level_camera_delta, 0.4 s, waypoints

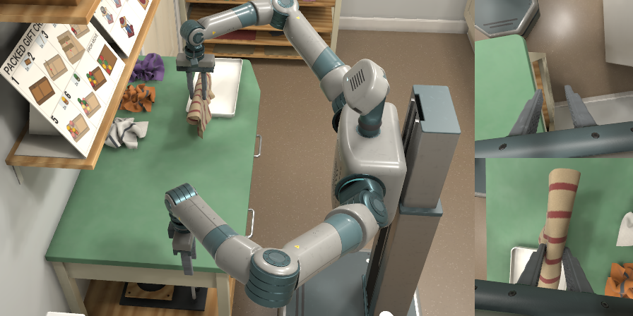R -162 1254 1657, 0 100 -1, -99 0 10, 34. L -152 1298 948, 1 100 0, -11 0 -99, 44. Base. Camera 2195, -1 69 73, 100 2 0

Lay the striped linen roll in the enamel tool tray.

R497501670501500500496 L500500500 B500500500
